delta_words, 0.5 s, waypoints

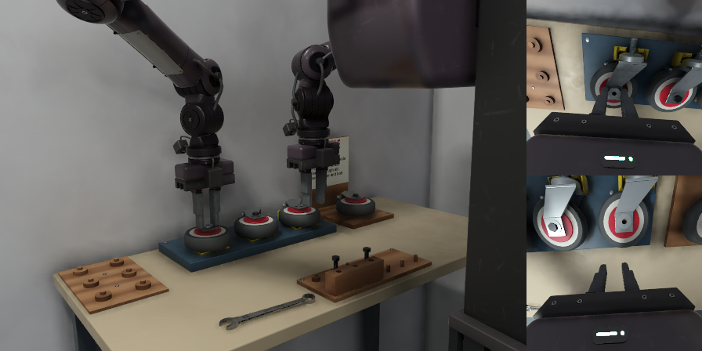R 101 263 1023, 0 100 0, 80 0 60, 27. L -122 285 958, 0 100 0, 81 0 58, 22. Base. Camera 1202, -1 20 98, 100 3 0

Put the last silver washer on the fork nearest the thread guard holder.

R right 45 down 1 near 128 ccw 41 close 5 L down 1 open 15 B500500500
